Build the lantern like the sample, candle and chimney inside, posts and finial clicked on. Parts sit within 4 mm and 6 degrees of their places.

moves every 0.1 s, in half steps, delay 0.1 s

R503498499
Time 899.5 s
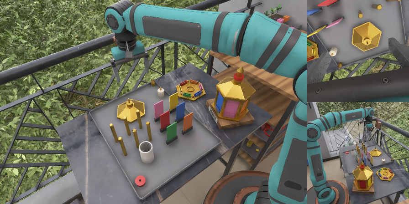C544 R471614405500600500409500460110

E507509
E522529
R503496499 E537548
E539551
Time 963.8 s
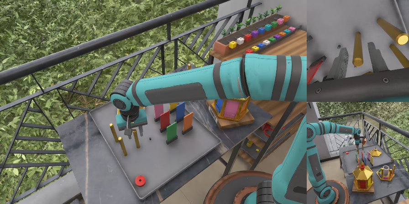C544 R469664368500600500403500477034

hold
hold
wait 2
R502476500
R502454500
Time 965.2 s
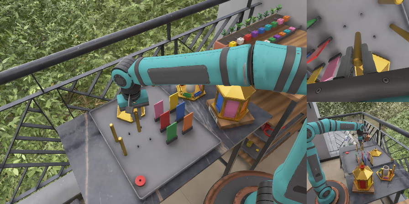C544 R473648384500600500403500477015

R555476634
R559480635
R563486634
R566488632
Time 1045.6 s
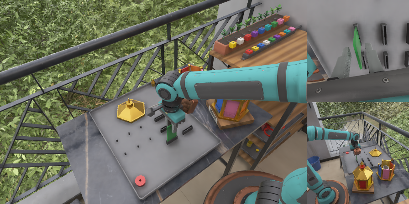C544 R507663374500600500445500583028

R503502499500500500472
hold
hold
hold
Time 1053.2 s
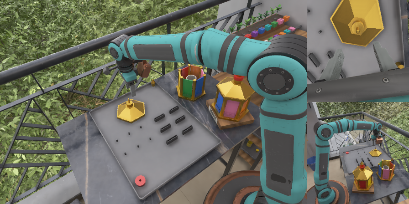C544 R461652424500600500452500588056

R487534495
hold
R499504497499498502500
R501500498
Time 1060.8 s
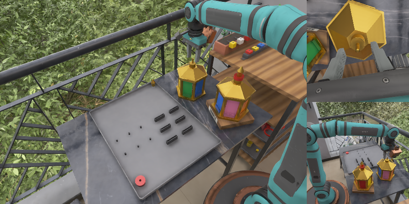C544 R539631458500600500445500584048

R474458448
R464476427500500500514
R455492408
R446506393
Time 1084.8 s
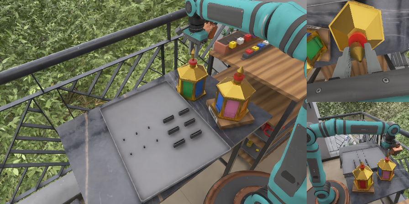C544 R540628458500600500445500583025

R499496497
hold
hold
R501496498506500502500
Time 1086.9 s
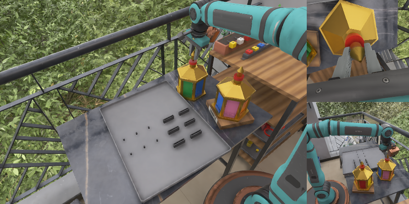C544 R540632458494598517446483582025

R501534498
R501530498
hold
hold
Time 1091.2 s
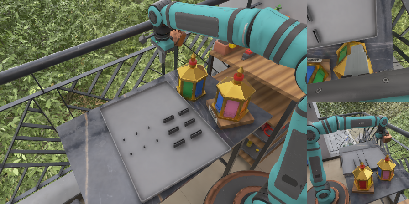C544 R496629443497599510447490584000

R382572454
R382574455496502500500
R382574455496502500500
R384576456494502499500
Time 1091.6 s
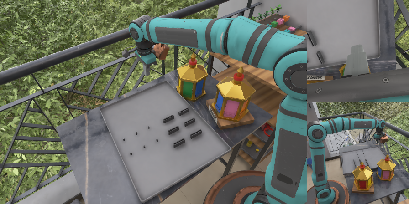C544 R480639437498600508448492585000

R384576456494500499500
R384576455494500499500
R383576454493500500500
R384574455
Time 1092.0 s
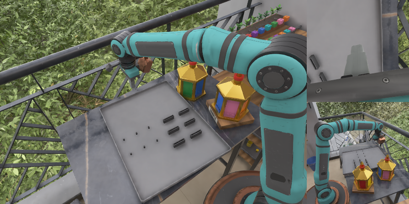C544 R461651430499600505448496585000

R384574455495502501500
R384574455496502500500
R386574457496502500500
R389570459496500500500
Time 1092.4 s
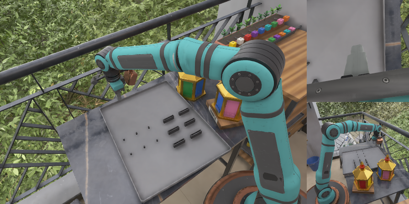C544 R440665422500600502449499586000

R407560465
R428546473
R457528482
hold
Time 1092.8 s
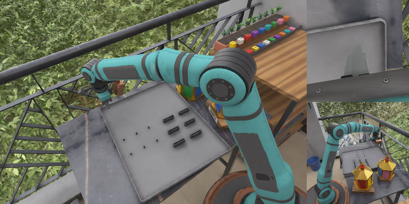C544 R427674418500600500449500586000

R493502496
hold
hold
hold
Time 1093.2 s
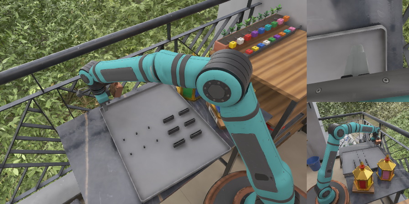C544 R426674417500600500449500586000

hold
hold
R503496499
R504494500
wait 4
R503518499
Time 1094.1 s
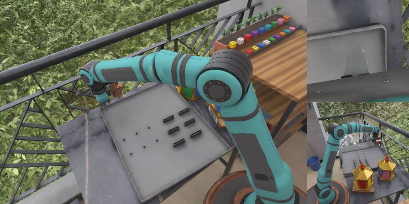C544 R426674417500600500449500586000

R503536499
R501552498
R498552499
R491540492
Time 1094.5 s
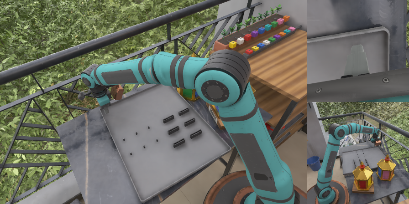C544 R426681417500600500449500586000

R481526489
R473510486
R468502488
R464498490
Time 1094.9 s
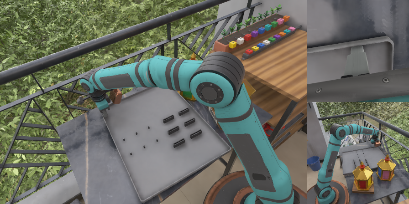C544 R423684416500600500449500586000

R460498490
R458498491
R460498490
R460496490
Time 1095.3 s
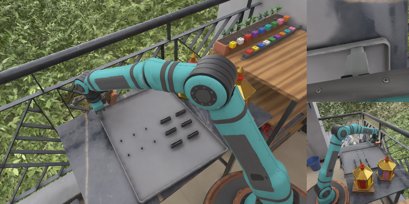C544 R417684415500600500449500586000

R461498491
R472496492
hold
hold
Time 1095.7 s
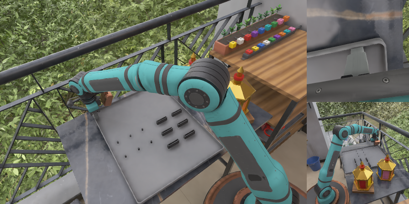C544 R412684414500600500449500586000

hold
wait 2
R510486503
R516470508
R522438511
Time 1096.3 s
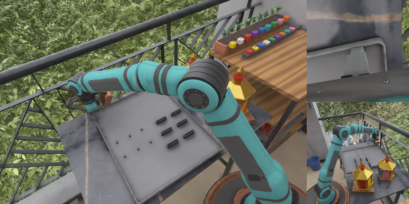C544 R412684414500600500448500586000

R523410512500502500540
R531390514500500500540
R544380517500500500540
R564380522500500500540
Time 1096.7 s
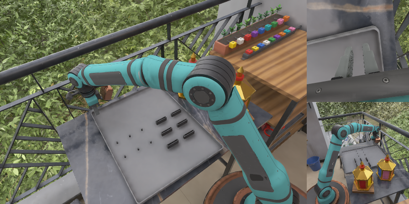C544 R416671416500600500449500586040

R581386528500500500532
R597394532
R610406535
R618414536
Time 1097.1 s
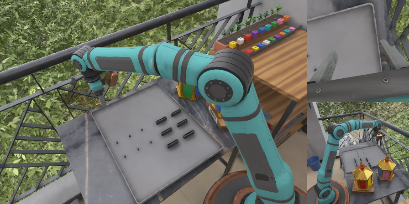C544 R428654420500600500449500586080

R623424536
R626428538
R626432538
R628432539
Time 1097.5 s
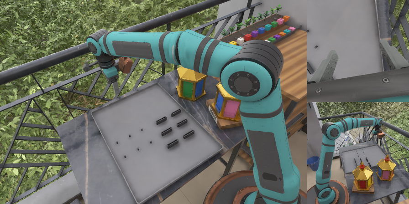C544 R447642426500600500449500586080

R628432539
R629434538
R631434539
R628434539
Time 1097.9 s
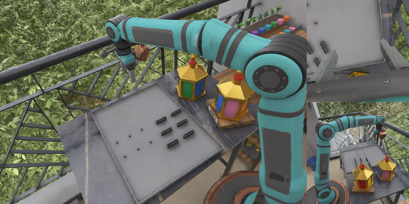C544 R466632432500600500449500586080

R623438536
R603446531
R580458522
R550474514
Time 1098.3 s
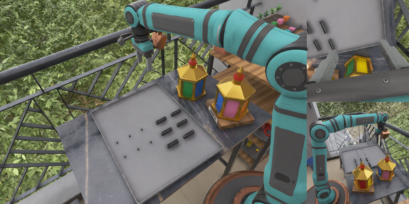C544 R484623438500600500449500586080

R526486506
hold
hold
hold
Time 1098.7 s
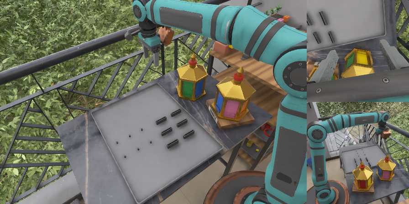C544 R489621440500600500449500586080

hold
hold
hold
hold
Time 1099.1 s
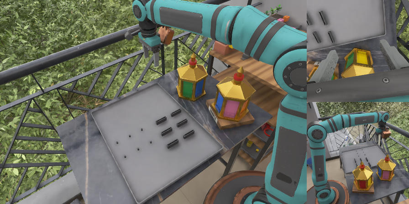C544 R489621440500600500449500586080

hold
hold
hold
hold
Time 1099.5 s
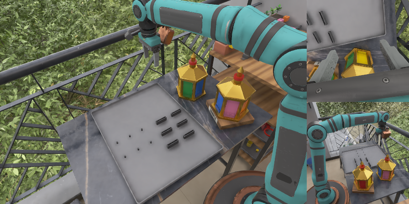C544 R489621440500600500449500586080

done
